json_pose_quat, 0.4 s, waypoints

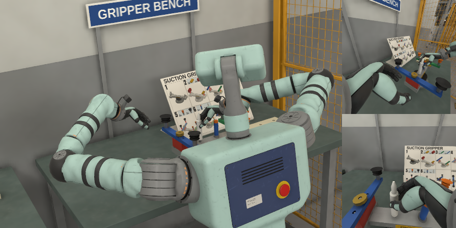R 568 -200 160, 19 67 -72, 96 -26 1, 13, tips 14 26 105, 19 52 106, 4 51 105. L 546 42 232, -37 -63 -68, -87 49 2, 42, tips 13 -12 104, 18 -66 105, 4 -67 105. Base. Camera -849 681 845, 83 -44 -36, -49 -87 -7
{"right": {"position": [0.568, -0.200, 0.160], "rotation": [0.223, -0.736, -0.564, -0.301], "gripper": 0.013, "thumb": [0.014, 0.026, 0.105], "index": [0.019, 0.052, 0.106], "middle": [0.004, 0.051, 0.105]}, "left": {"position": [0.546, 0.042, 0.232], "rotation": [0.352, 0.467, -0.788, 0.193], "gripper": 0.042, "thumb": [0.013, -0.012, 0.104], "index": [0.018, -0.066, 0.105], "middle": [0.004, -0.067, 0.105]}, "base": [0.000, 0.000, 0.000]}

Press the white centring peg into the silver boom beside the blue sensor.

{"right": {"position": [0.568, -0.200, 0.153], "gripper": 0.000, "thumb": [0.016, 0.047, 0.098], "index": [0.017, 0.038, 0.101], "middle": [0.004, 0.046, 0.103]}, "left": {"position": [0.546, 0.041, 0.233], "rotation": [0.348, 0.464, -0.792, 0.191], "gripper": 0.041}}
